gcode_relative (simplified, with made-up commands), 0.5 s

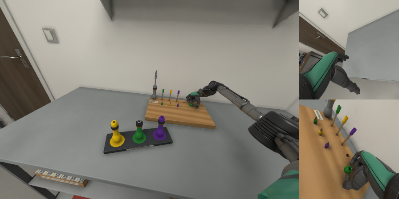R 619 -560 30, 1 0 -100, 99 11 1, 23, tips 16 21 106, 16 73 108, 6 44 74, -10 40 66, -21 39 60. L 507 329 287, 0 0 -100, -100 0 0, 96, tips 15 12 123, 21 -106 124, 4 -106 125, -13 -107 122, -28 -104 102. Base. Head -20 23. Camera 154 -33 434, 79 -32 -51, -35 -94 5

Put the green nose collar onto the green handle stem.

T1 G91 G1 X-0.8 Y-0.6 Z-1.6 A0.0 B0.0 C0.0 S16.1
T1 M100 (thumb) 1.0 4.8 -0.3
T1 M100 (index) 1.2 -5.1 0.0
